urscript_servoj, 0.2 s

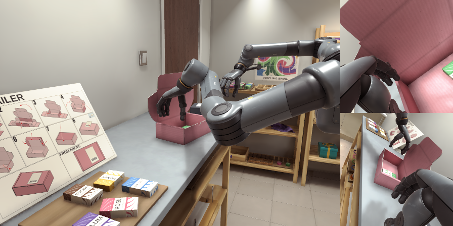R joints 6 103 -6 105 140 -57 -57, 503 -373 1014, 7 12 -99, 50 86 14, 40, tips 16 19 124, 26 75 125, 6 75 124, -15 75 120. L joints 55 33 -50 101 32 -81 54, 639 7 977, 5 -1 -100, -98 19 -5, 68, tips 17 -3 124, 27 -87 125, 6 -88 125, -16 -89 121. Torso joints 632. Base. Camera 173 938 1240, 45 -86 -24, -89 -46 -1
servoj([0.1000, 1.8046, -0.0995, 1.8283, 2.4354, -0.9970, -0.9980]) # right
rq_move(149) # right
set_thumb([0.016, 0.019, 0.124]) # right
set_index([0.026, 0.075, 0.125]) # right
set_middle([0.006, 0.075, 0.124]) # right
set_ring([-0.015, 0.075, 0.120]) # right
servoj([0.9629, 0.5678, -0.8760, 1.7591, 0.5666, -1.4127, 0.9499]) # left
rq_move(75) # left
set_thumb([0.017, -0.003, 0.124]) # left
set_index([0.027, -0.087, 0.125]) # left
set_middle([0.006, -0.088, 0.125]) # left
set_ring([-0.016, -0.089, 0.121]) # left
set_torso([0.632])
set_base([0.000, 0.000, 0.0000])

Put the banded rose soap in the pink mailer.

set_thumb([0.016, 0.019, 0.123]) # right
set_ring([-0.015, 0.074, 0.120]) # right
servoj([0.9040, 0.6708, -0.8073, 1.8102, 0.6174, -1.3881, 0.8768]) # left
rq_move(95) # left
set_thumb([0.017, -0.011, 0.124]) # left
set_index([0.027, -0.085, 0.125]) # left
set_middle([0.006, -0.086, 0.125]) # left
set_ring([-0.017, -0.088, 0.121]) # left
set_base([0.000, 0.000, -0.0002])
